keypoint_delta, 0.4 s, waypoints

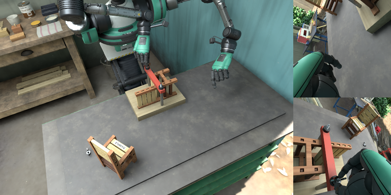R -56 637 818, 1 100 1, -22 1 -97, 3, tips 15 34 123, 16 60 124, 6 44 70, -10 40 61, -21 39 55. L 300 701 715, 24 93 -29, 77 0 64, 55, tips 15 0 125, 15 -94 126, 6 -44 74, -10 -41 66, -21 -39 59. Base. Camera 843, -7 74 67, 100 9 0

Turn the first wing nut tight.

R500494501488501505515500493t500495501i499505501m500500504r500501505l500501504 L501500500503501502496501496i500501500m500500500r500500499l500500500 B500500500
